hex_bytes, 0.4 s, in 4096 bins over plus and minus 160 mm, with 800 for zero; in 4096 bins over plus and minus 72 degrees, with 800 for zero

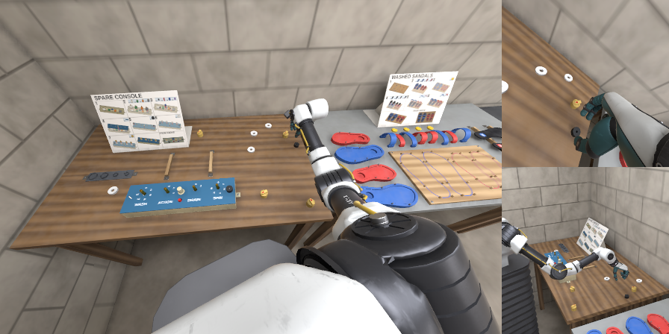R 223 566 662, 1 100 0, -9 0 100, 39, tips 15 20 124, 24 74 125, 6 74 125, -10 40 66, -21 39 60. Base. Head -25 52. Camera 704, 0 79 61, 100 0 0

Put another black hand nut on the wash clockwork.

8048037FF80080080098280080080080080080080080080080080080080080080089A56E7FD800800
